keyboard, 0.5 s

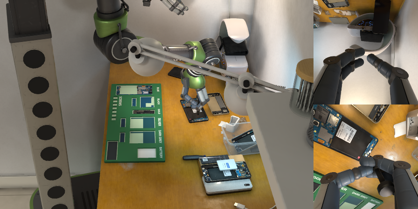R 140 1002 1370, 11 99 -13, 75 -16 -64, 0, tips 0 4 125, 12 -1 128, -12 4 128. L 99 752 1655, 77 64 -8, 8 4 100, 4, tips 0 11 146, 12 -10 147, -12 -10 147. Base. Camera 1054, 0 58 81, 100 0 0

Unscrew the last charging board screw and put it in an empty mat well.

R> d15 w1 e63
